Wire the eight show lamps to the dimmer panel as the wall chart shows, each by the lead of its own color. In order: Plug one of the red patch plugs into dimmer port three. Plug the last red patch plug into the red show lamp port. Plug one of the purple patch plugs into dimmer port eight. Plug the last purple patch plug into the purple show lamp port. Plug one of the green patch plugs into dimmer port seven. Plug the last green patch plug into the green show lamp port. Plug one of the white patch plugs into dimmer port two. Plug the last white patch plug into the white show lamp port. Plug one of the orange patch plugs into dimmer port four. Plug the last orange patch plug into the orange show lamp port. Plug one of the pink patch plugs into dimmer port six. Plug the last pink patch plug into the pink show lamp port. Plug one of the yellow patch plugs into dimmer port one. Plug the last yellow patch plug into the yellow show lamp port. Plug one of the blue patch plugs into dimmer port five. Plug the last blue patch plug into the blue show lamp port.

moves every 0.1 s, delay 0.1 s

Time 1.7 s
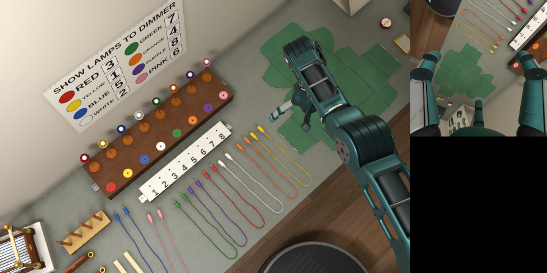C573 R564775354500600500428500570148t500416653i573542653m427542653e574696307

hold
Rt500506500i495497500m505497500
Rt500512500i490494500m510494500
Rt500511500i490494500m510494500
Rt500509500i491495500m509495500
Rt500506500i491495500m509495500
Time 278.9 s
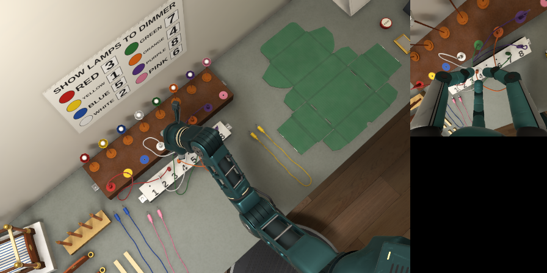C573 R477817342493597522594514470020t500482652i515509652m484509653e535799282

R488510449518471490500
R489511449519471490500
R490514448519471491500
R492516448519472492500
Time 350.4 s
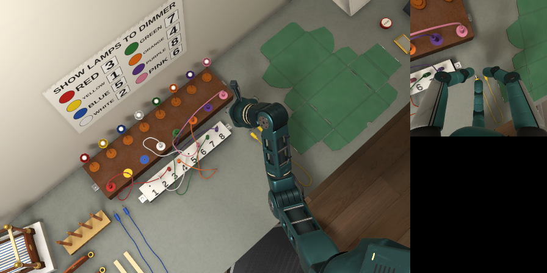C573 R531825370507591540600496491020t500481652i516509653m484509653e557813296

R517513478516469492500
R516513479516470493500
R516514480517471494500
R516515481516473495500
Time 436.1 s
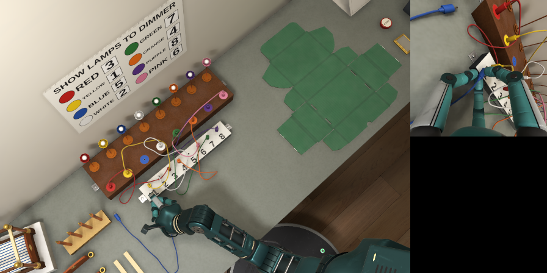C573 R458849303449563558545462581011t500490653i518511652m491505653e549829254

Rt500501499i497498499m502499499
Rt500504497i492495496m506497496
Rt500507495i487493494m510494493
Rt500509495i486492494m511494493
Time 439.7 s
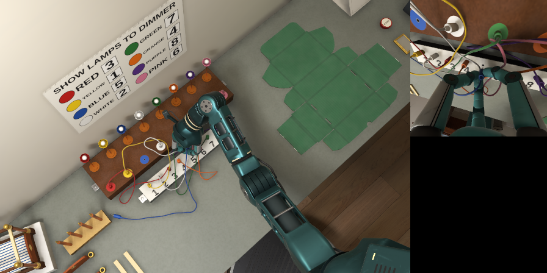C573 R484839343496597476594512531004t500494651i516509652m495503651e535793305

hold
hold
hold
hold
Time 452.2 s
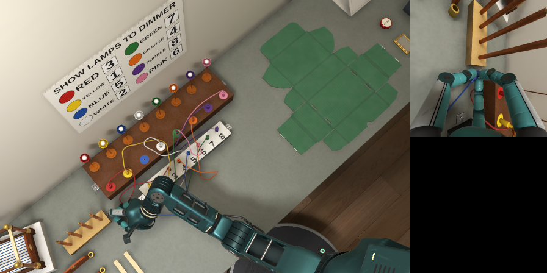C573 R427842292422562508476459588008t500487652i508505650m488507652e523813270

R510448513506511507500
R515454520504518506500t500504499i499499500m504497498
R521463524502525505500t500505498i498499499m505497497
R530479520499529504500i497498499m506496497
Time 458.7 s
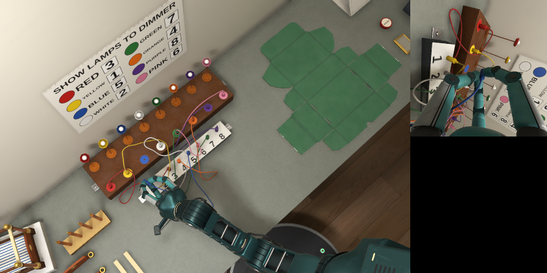C573 R455827314431539561484409539004t500495651i516510652m494503651e540826259

R498497512519479481500t500529478i463479469m535480465
R497496511518478480500
R497497511517478479500
R497498512515478478500
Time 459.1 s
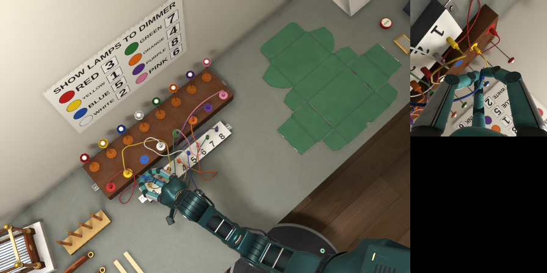C573 R454826318424542550454412504004t500495651i516509652m494503651e536823263

R496498512514479478500
R496498512513479477500
R496499512513479476500
R495499512511479475500
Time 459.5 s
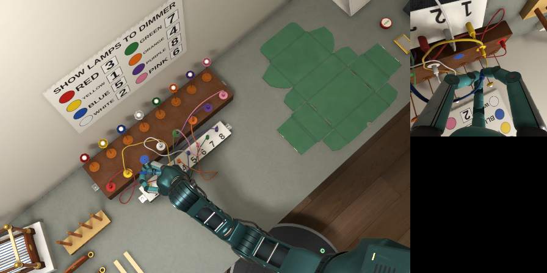C573 R453826323426557536433432470004t500495651i516509652m494503651e529818268

R495499511510479474500
R495500511509479474500
R495501512508480473500
R494502512507481473500
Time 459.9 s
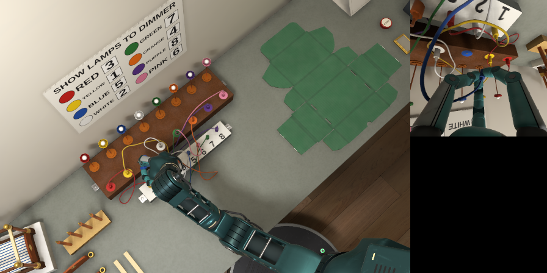C573 R451826328442577526428465441004t500495651i516509652m494503651e520809273

R493503512506481472500
R493506513505482472500
R493507513504484474500
R494510511503488480500
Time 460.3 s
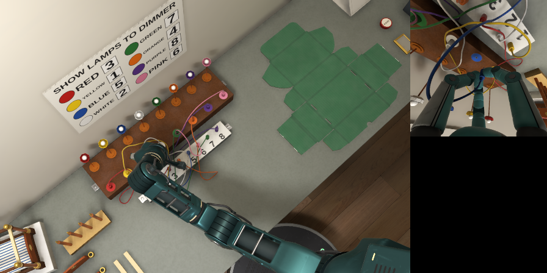C573 R449828333470593521440498420004t500495651i516509652m494503651e510797277

R495511509502493487500
R496510506501497494500
R497507504
Rt500527480i466480472m533481469
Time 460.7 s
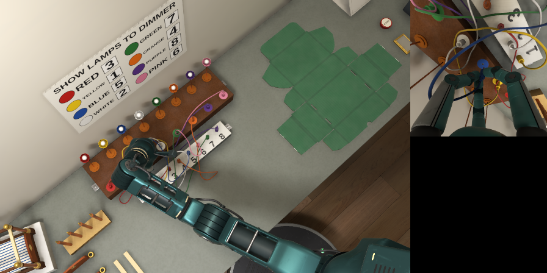C573 R447832337488597521451512414004t500495651i516509652m494503651e504786279

R500501500500500500500t500522485i471484480m527484477
Rt500521486i473484481m526485478
hold
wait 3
R502504502500500501500
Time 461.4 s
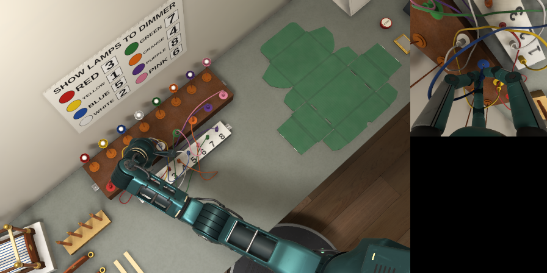C573 R447833337488597521451512414004t500495651i516509652m494503651e503786279

R503507503501500502500
R502507503
R499505502
R498504501
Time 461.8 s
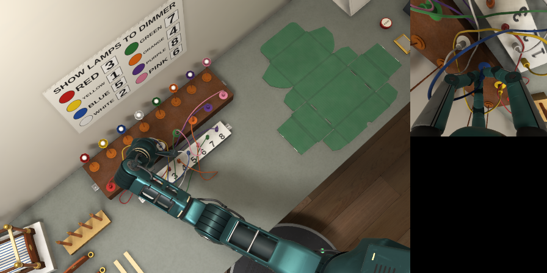C573 R448835338486597522451512414004t500495651i516509652m494503651e505788279

R498503500
R498502500
R498502500
R499502500
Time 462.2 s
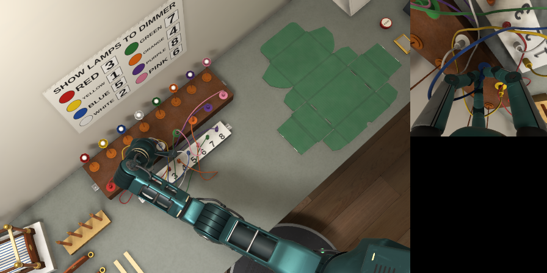C573 R447837338486597522451512414004t500495651i516509652m494503651e504787279

R500503500
R501504500t500523485i471483479m528484476
R501504500t500525482i467481475m531482472
Rt500528479i465480471m533481467
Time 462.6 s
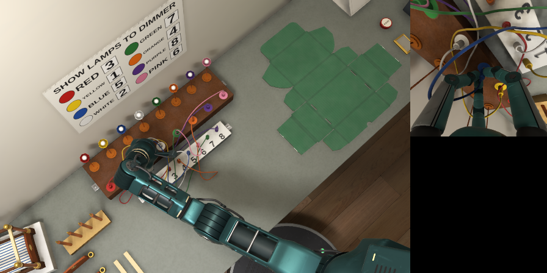C573 R447837338486597522451512414004t500495651i516509652m494503651e504787279

R500503501t500529478i463479469m535480465
hold
hold
R500505500
R500508501
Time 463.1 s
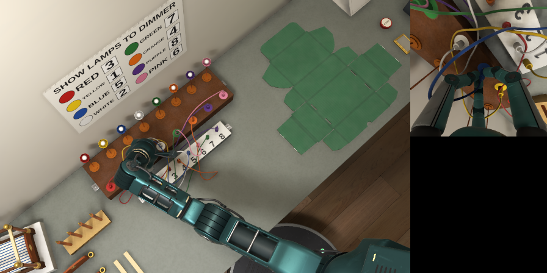C573 R447837338486597522451512414004t500495651i516509652m494503651e504787279

R500511501
R500512501
R500514500
R500516500
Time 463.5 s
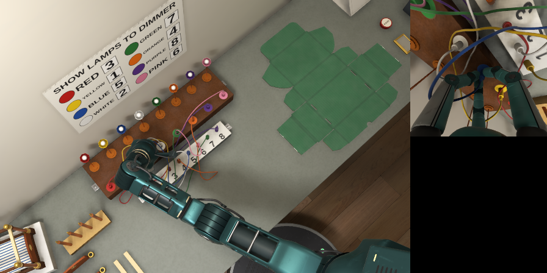C573 R447839338486597522451512414004t500495651i516509651m494503651e504787279

hold
Rt500529478
R500507501
R500503501
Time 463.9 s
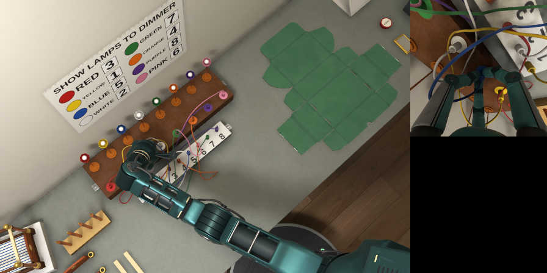C573 R447840338486596522451512414003t500495651i516509651m494503651e504786279

R500500501
R500498500
R500497500
Rt500527480i466480473m533481469
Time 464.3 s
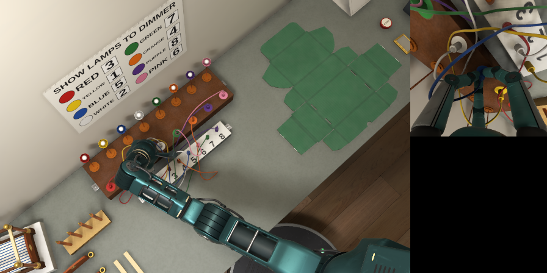C573 R447840338486597521451512414003t500495651i516509651m494503651e504787279

Rt500522485i471483480m528484477
Rt500525482i468482476m531482472
R500498501t500528479i465480471m533481467
Rt500529478i463479469m535480465
hold
Rt500520486i470483479m526485477
Rt500502496i486492493m507496493
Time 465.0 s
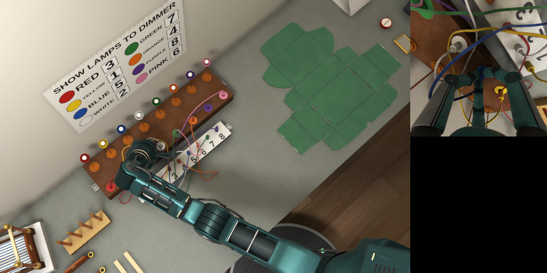C573 R447840338486597521451512414004t500495651i516509652m494503651e504787279

Rt500489501i498499500m492505501
Rt500488502i499500501m490506502
Rt500489502m490506502
Rt500493501m494503501
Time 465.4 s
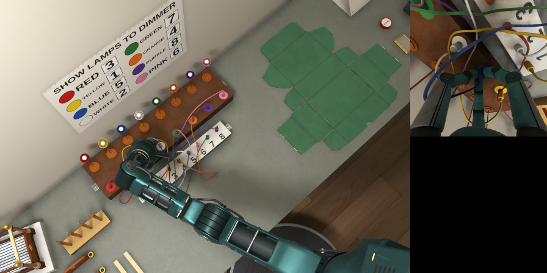C573 R447839338486597521451512414014t500487652i518510653m489506651e504787279

Rt500496500i497498499m498501500
R500500500t500497500
R501498500i496498498
R501494499t500499500i495497498
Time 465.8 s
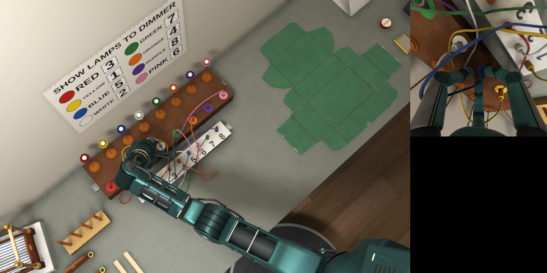C573 R447839338486597522451512414024t500480652i518511654m484510652e504787279

R501488499t500500501
R501480498t500501501
R501472499i496498498
R501466499t500501500i500500499
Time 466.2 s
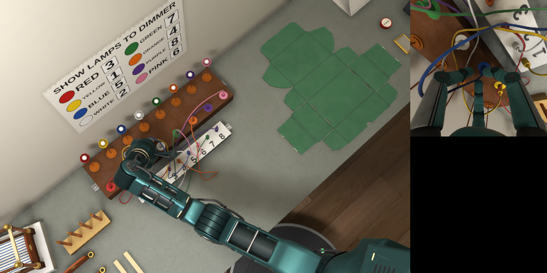C573 R447835338486597522451512414021t500480653i515509652m484510652e504788279

R501462500t500501499i502501500
R502459498i502501501
R508459491t500501499
R514463484499501503500
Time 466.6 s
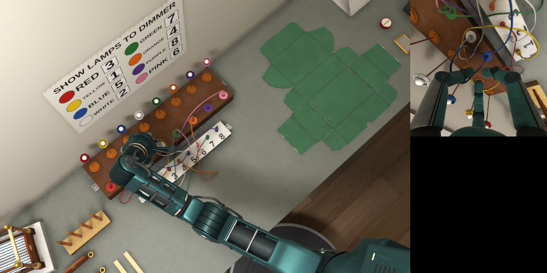C573 R448819338486597522451512414020t500481652i515509652m484510652e503784279

R512486485494507513500
R505510492490512523500
R501522498487516527500
R500520498486517528500
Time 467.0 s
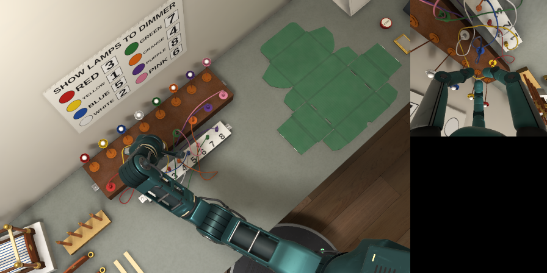C573 R451812332471594517443497418020t500482652i515509652m484510652e507791279

R501515496486518528500
R504510494485518527500
R507506493484518526500
R509503493483518526500
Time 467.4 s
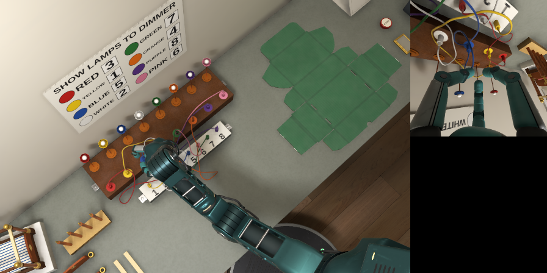C573 R451818331440579511433458439020t500482652i515509652m484510652e518803281

R511501492482518525500
R513499491481518524500
R515497489480518523500
R517496488478517522500
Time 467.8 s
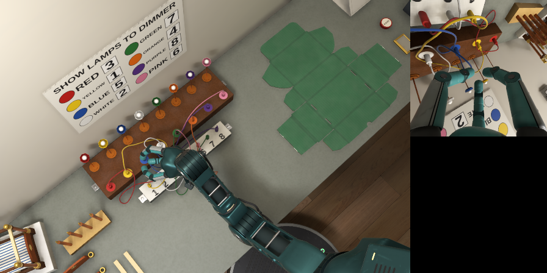C573 R454818327418556513443423471020t500482652i515509652m484510652e530813279

R519495486477517521500
R520494485476516521500
R522492482474515520500
R524489479473514519500
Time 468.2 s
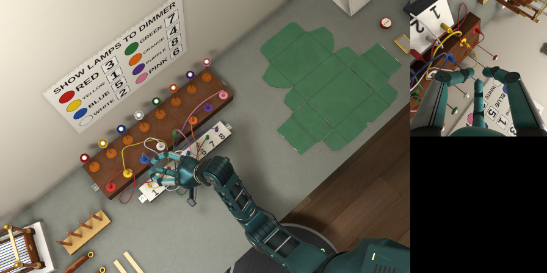C573 R462816322409534521467406510020t500482652i515509652m484510652e543822274

R525487475472513517500
R525487473471511516500
R524486472469509515500
R522487472468507514500
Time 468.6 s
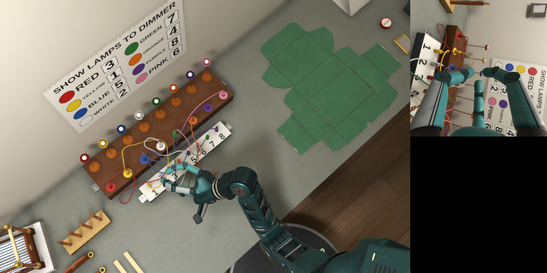C573 R472810312406521528496414551020t500482652i515509652m484510652e554828266

R521490471468505512500
R522495471471503510500
R523500471481501506500
R523504473
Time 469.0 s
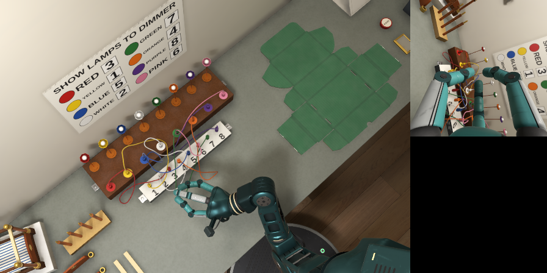C573 R481806300406518528514445582020t500482652i515509652m484510652e562831257

R517505481
R510503489
R504501496
R501501499
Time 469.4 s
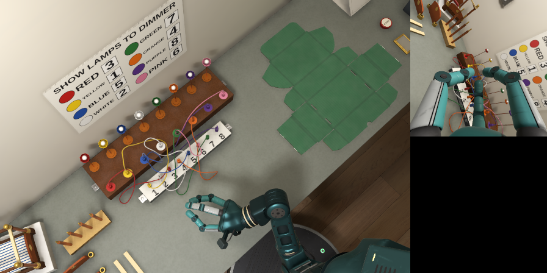C573 R489807292405518527515451586020t500482652i515509652m484510652e568833248

hold
hold
hold
hold
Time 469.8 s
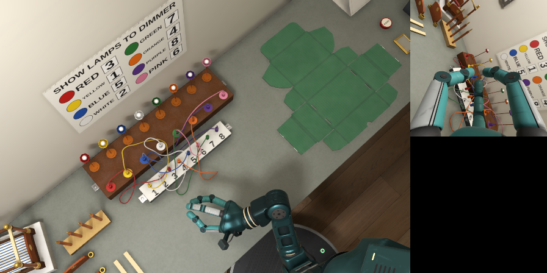C573 R489808292405518527515451586020t500482652i515509652m484510652e568833247

hold
hold
hold
hold
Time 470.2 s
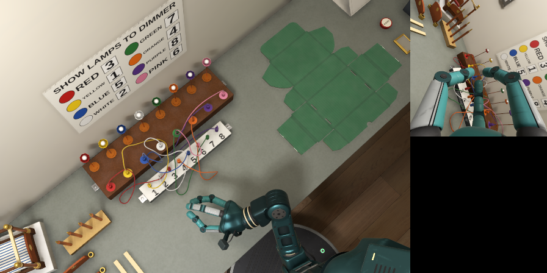C573 R489808292405518527515451586020t500482652i515509652m484510652e568833247

hold
hold
hold
hold
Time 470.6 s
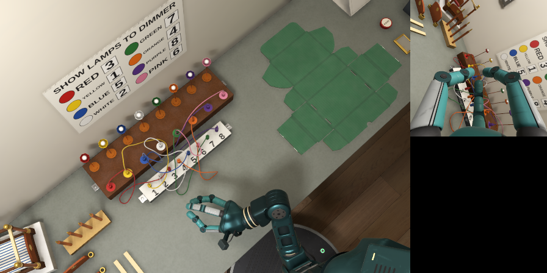C573 R489808292405518527515451586020t500482652i515509652m484510652e568833247

done
